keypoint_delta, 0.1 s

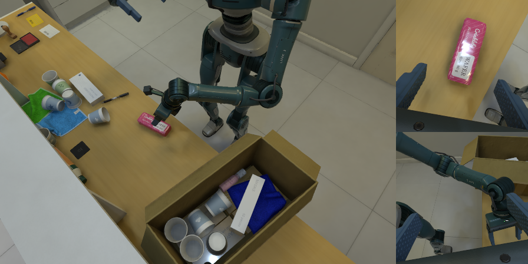R -160 398 643, 70 53 -47, -51 -8 -85, 110. L -187 746 506, -45 87 19, 43 3 90, 88. Camera 907, -5 87 49, 100 6 0

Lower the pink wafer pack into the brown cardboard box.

R500500500 L451518519521504503506507511
